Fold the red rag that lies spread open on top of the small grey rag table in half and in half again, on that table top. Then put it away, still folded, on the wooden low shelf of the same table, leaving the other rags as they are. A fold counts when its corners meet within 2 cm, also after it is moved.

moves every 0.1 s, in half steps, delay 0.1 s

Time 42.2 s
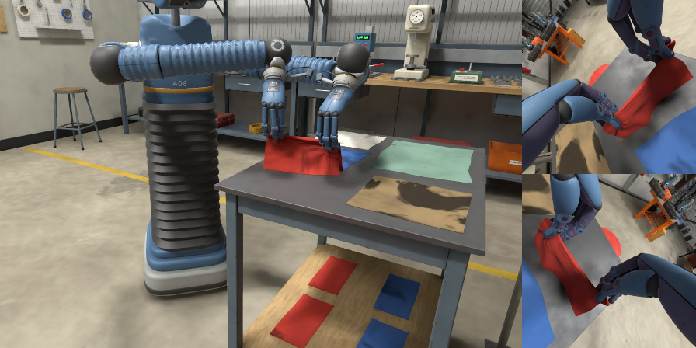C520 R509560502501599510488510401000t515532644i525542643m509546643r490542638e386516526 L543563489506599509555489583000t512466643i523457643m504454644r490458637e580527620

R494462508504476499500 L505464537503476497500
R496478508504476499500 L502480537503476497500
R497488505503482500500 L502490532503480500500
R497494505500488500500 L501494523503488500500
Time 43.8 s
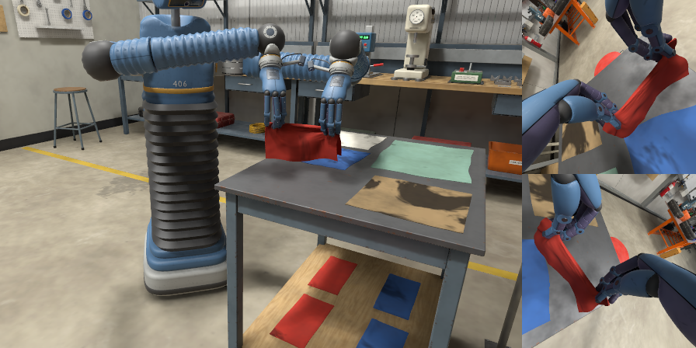C520 R508553504499599514508514401000t515533644i525542643m509546643r490542638e382513524 L545557499505599513535486592000t512466643i523456643m504454644r490459637e584523629

hold
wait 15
R495504491506500501500 L495504491504500499500
R495514478511500501500 L495514478510500497500e481500461
R493528459517500502500 L491526461515500493500e468498436
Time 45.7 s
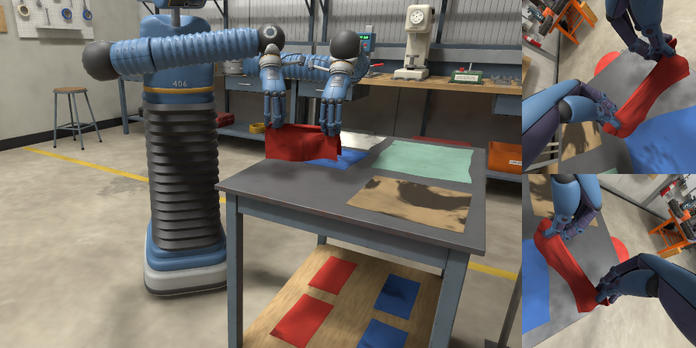C520 R507554503498599516508516402000t515533644i525542643m509546643r490542638e382514525 L544558498506599515536484592000t512466643i523456643m504454644r490459637e583523625

R490536446521498501500 L488532448519500492500e457496419
R486540439523500499500 L487538443521500491500e449504412
R488542438521500501500 L489536445520500489500m501515492
R490542441518500503500 L490534449518500490500
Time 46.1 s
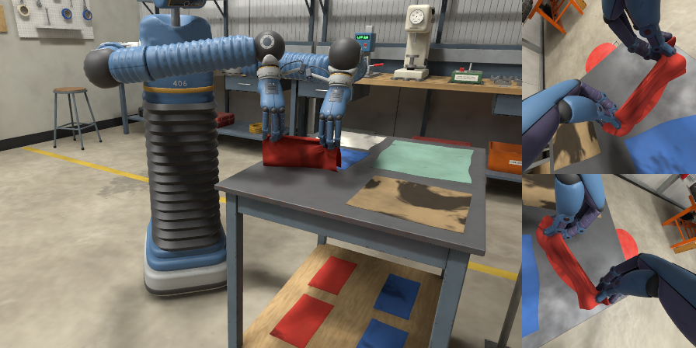C520 R506561494498596529509529405000t515533644i525543643m509546643r490542638e382519525 L543565489510596527535471589000t512466643i523456643m504453644r490459637e576522613

R491546445517502505500 L490536454515500490500t506461492
R492548452512502506500 L491536458510498490500i494521488m504515492
R491546458508502506500 L492534462505498491500
R492540462 L493528467t506462491
